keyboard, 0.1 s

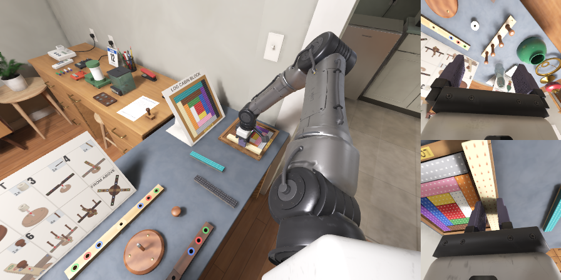R 162 649 594, 0 100 0, -60 0 -80, 24. L -321 375 -59, 0 100 0, -19 0 -98, 94. Base. Head -79 47. Camera 710, 0 73 68, 100 0 0

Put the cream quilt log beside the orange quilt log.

R> f1 w3 x24
